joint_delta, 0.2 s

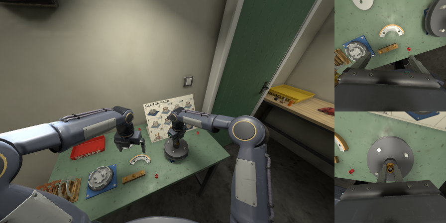R joints -10 51 24 76 -38 71 2, 531 -23 117, 0 0 -100, 68 -74 0, 18. L joints -11 10 0 107 -21 69 20, 394 208 205, 0 0 -100, 0 -100 0, 110. Torso joints 525. Base. Camera 61 7 704, 80 5 -59, 6 -100 0

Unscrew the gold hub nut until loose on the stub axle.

R538511564505453521211482 L500500500501500499501500 B500500500
